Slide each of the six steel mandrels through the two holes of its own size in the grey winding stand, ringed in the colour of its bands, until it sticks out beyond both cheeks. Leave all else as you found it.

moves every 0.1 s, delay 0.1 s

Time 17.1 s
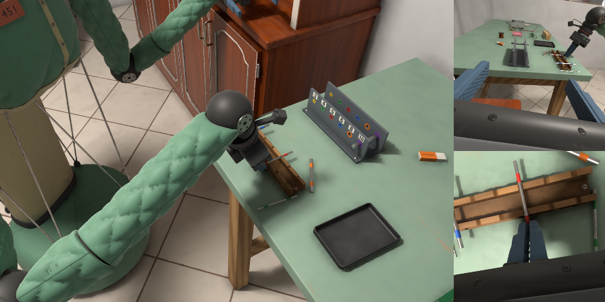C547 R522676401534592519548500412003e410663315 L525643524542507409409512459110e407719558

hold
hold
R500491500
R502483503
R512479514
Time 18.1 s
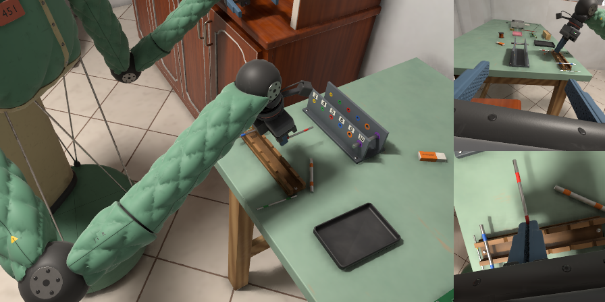C547 R536669416533593518548500412003e428660327 L525643524542507409409512459110e407719558

R523501521
R515500512 L498498499
R509499506
R504498503
R501498501
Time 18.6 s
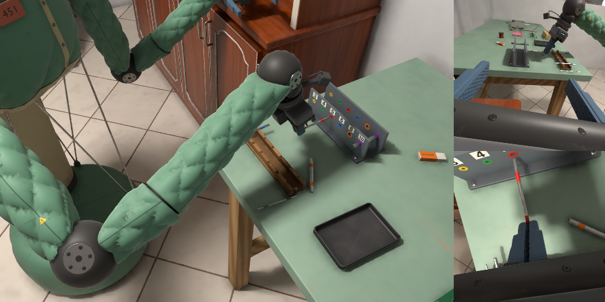C547 R547670425533593518548500412003e437659337 L525643524542507409409512459110e407719558

hold
hold
hold
R498499499500500501500 L498498500
R498499499499500502500
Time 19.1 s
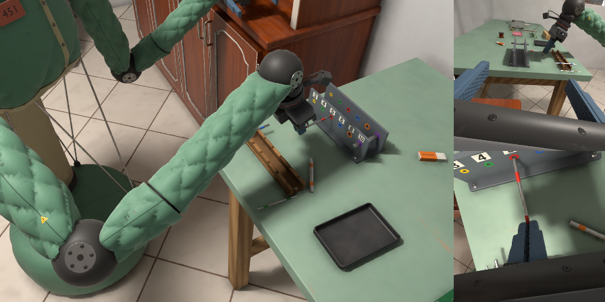C547 R547670425533593518548500412003e438659337 L525643524542507409409512459110e407719558

hold
hold
R499499500
R499498500500500500500 L499498499
hold
hold
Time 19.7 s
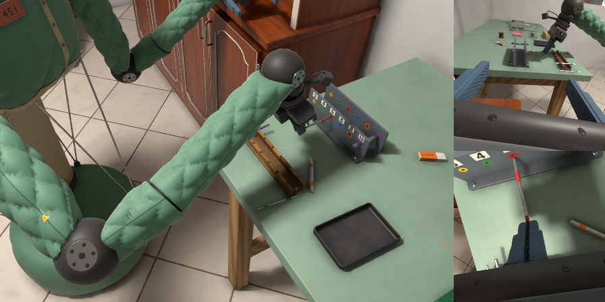C547 R547670425531593517548500412003e439658338 L525643524542507409409512459110e407719558

R500499500
R501500500
R502499501
R502499501
R502498501
R502498501
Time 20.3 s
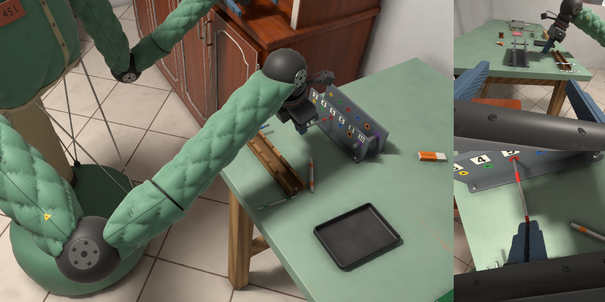C547 R548670426531593517548500412003e440658338 L525643524542507409409512459110e407719558

hold
hold
hold
R501498501500500500500
R505498503500500501500
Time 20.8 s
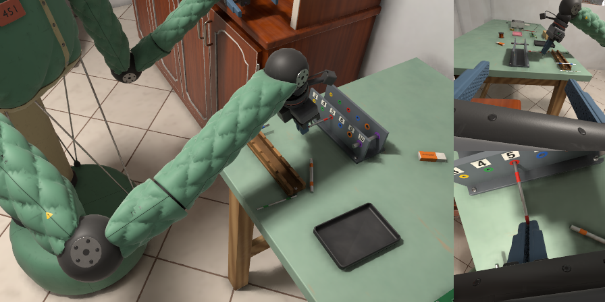C547 R549670426531594517548500412003e440658339 L525643524542507409409512459110e407719558

R509498506
R513498508
R514498508
R515498508
R512499507
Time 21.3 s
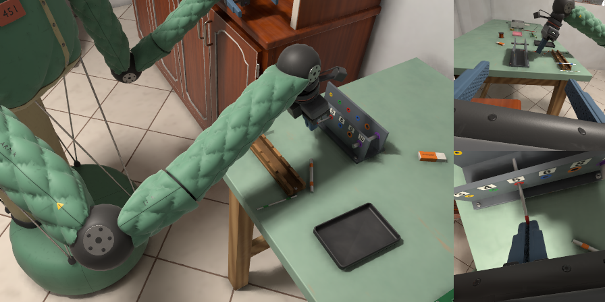C547 R555670429530594517548500413003e445656343 L525643524542507409409512459110e407719558

R510499506
R507498504
R505498503
R504498502
R503498502
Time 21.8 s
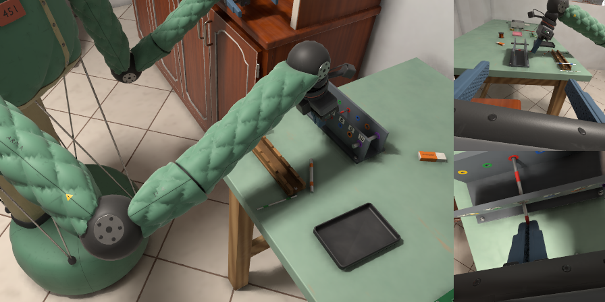C547 R560670432530594517548500412003e448654347 L525643524542507409409512459110e407719558

hold
R502499501500500499500
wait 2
R499499500
R497498498
R496498498
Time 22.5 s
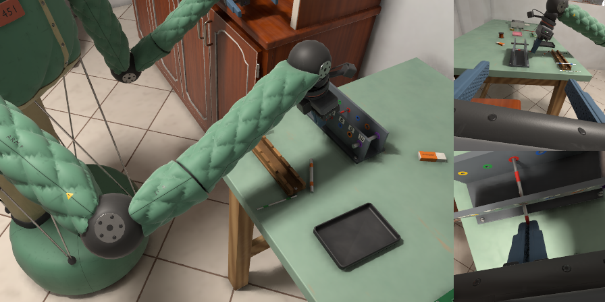C547 R560670432530594516548500413003e449654348 L525643525542507409409512459110e407719558

hold
hold
R499497500 L498498499
R500497501
R502498501
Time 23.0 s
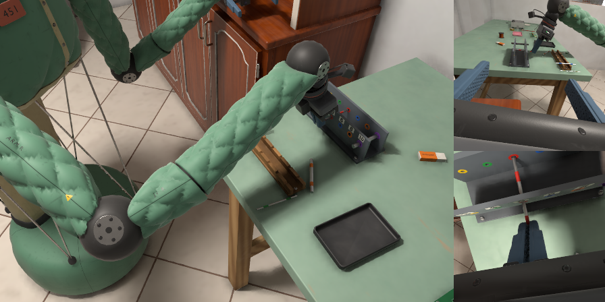C547 R560670432530594517548500412003e448654347 L525643525542507409409512459110e407719558

R502498501
R502498501
hold
hold
hold
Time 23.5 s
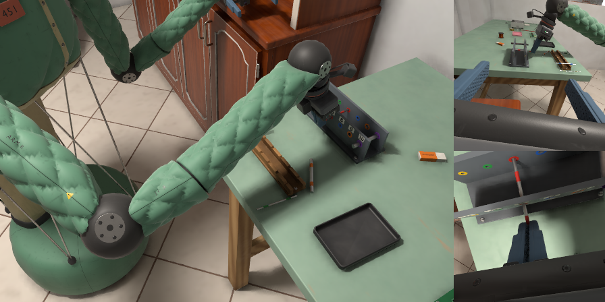C547 R560670432530594516548500413003e449654348 L524643524542507409409512459110e407719558

R499498500
R497498498
R496498498 L499498499
hold
R498497499
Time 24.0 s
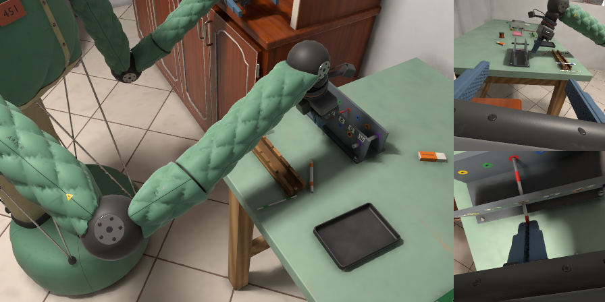C547 R560670432530594517548500412003e449654347 L525643525542507409409512459110e407719558

R499497500 L498498499
R500497501
R502497501
R503497501
R502498501
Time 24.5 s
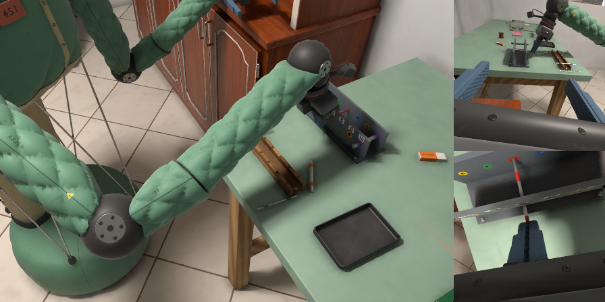C547 R560670432530594516548500413003e449654348 L525643524542507409409512459110e407719558

R502498501
hold
hold
R499498500e500504504
R497498498
R496498498
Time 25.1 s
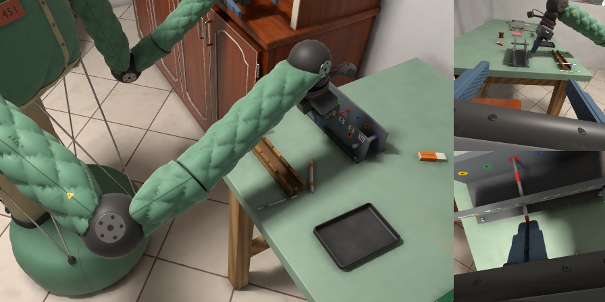C547 R560670432530594516548500412003e449654348 L525643525542507409409512459110e407719558

hold
R498497499
R499497500
R500497501
R502497501
